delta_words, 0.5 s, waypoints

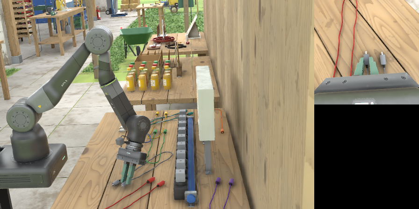R -172 764 1421, -28 87 -40, -83 0 56, 14. Base. Camera 794, -2 31 95, 100 7 0

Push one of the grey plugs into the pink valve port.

R right 24 up 81 away 18 tipaway 9 cw 1 tipright 8 close 14
